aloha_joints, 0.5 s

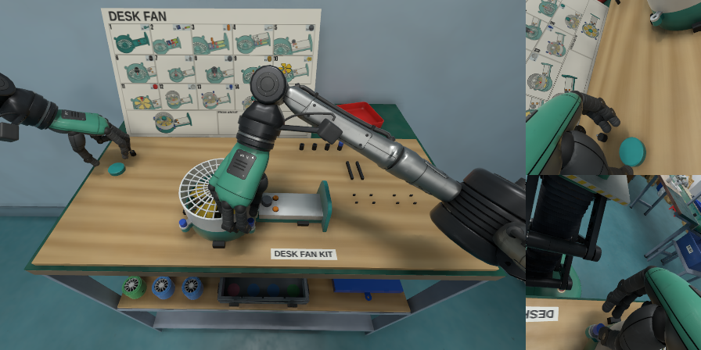R joints 69 18 -62 94 100 -101 -75, 371 27 101, -1 -1 -100, -86 51 0, 17, tips 15 31 125, 24 62 126, 6 63 125, -10 40 65, -22 39 59. L joints 79 64 -75 68 117 -66 -67, 567 382 60, 0 0 -100, -49 87 0, 51, tips 14 -14 125, 23 -80 126, 6 -80 126, -10 -40 66, -22 -39 59. Torso joints 222. Base. Head 0 40. Camera 150 0 469, 66 0 -75, 0 -100 0
[1.379, 1.110, -1.314, 1.179, 2.045, -1.154, -1.164, 0.53, 0.014, -0.014, 0.125, 0.023, -0.080, 0.126, 0.006, -0.080, 0.126, -0.010, -0.040, 0.066, -0.022, -0.039, 0.059, 1.211, 0.312, -1.088, 1.638, 1.741, -1.770, -1.301, 0.17, 0.015, 0.031, 0.125, 0.024, 0.062, 0.126, 0.006, 0.063, 0.125, -0.010, 0.040, 0.065, -0.022, 0.039, 0.059, 0.222, 0.000, 0.000, 0.000, 0.003, 0.698]

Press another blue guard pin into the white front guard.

[1.379, 1.108, -1.314, 1.176, 2.045, -1.155, -1.165, 0.53, 0.015, -0.014, 0.125, 0.023, -0.080, 0.126, 0.006, -0.080, 0.126, -0.010, -0.040, 0.066, -0.021, -0.039, 0.059, 1.177, 0.319, -1.104, 1.659, 1.707, -1.733, -1.305, 0.17, 0.015, 0.031, 0.125, 0.024, 0.062, 0.126, 0.006, 0.062, 0.125, -0.010, 0.040, 0.066, -0.021, 0.039, 0.060, 0.222, 0.000, 0.000, 0.000, 0.003, 0.698]
